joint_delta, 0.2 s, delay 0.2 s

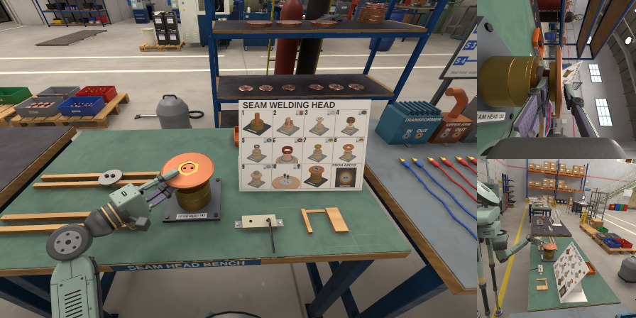R joints -108 38 68 120 64 66 139, 645 149 135, 69 -72 0, 0 0 100, 26. Torso joints 618. Base. Head -4 40. Camera 241 -5 538, 76 -5 -64, -6 -100 0

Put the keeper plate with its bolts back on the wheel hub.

R463536471470463557494500 T501 B500500500 E499500
